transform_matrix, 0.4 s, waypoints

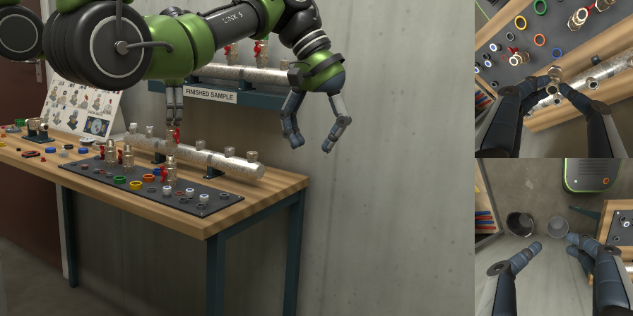R 379 -335 195, 0 0 -100, -8 100 0, 37, tips 0 -28 146, 12 27 147, -12 27 147. L 507 139 148, -3 -3 -100, 59 81 -4, 12, tips 0 15 145, 12 -14 146, -12 -13 147. Base. Camera -298 -688 375, 77 58 -28, 61 -79 3
right matrix: -0.997 -0.083 -0.004 0.379 -0.083 0.997 0.004 -0.335 0.004 0.004 -1.000 0.195; gripper: 0.037; thumb: 0.000 -0.028 0.146; index: 0.012 0.027 0.147; middle: -0.012 0.027 0.147
left matrix: -0.809 0.588 -0.028 0.507 0.588 0.808 -0.027 0.139 0.007 -0.038 -0.999 0.148; gripper: 0.012; thumb: 0.000 0.015 0.145; index: 0.012 -0.014 0.146; middle: -0.012 -0.013 0.147
base: 0.000 0.000 0.000

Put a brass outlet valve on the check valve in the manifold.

right matrix: -0.997 -0.083 -0.004 0.378 -0.083 0.997 0.004 -0.335 0.003 0.004 -1.000 0.195; index: 0.012 0.026 0.147; middle: -0.012 0.026 0.147
left matrix: -0.493 0.869 -0.045 0.560 0.870 0.493 -0.026 0.263 -0.001 -0.052 -0.999 0.183; gripper: 0.000; thumb: 0.000 0.008 0.143; index: 0.012 -0.007 0.144; middle: -0.012 -0.004 0.143
